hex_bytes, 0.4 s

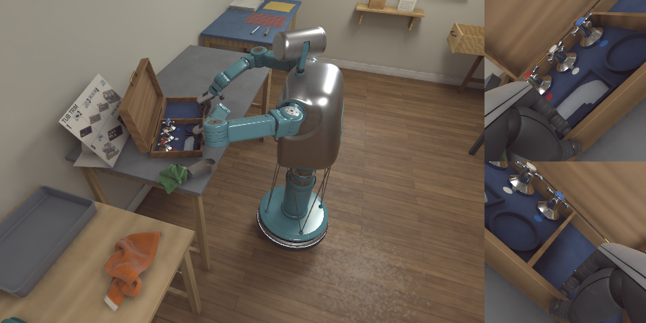R -203 969 1398, -1 100 0, -100 -1 -3, 0, tips 16 38 124, 16 57 126, 7 45 63. L -193 969 1138, 0 100 0, 100 0 3, 0, tips 15 -37 124, 16 -55 125, 7 -44 63. Base. Camera 1824, 1 69 72, 100 -1 0

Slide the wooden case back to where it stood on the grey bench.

64B66A7FD8097ED8EAFFF8008008008008008008008008009BE8A37FF7F980B8C7FFF800800800800800800800800800800800800
